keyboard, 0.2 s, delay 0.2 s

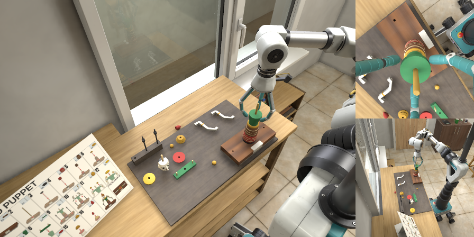R 255 730 624, 0 100 -2, -47 -2 -88, 55, tips 0 -34 200, 29 17 200, -29 17 199. Base. Camera 950, -5 76 65, 100 7 0

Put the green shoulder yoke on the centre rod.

> a39 f10 s18 q8
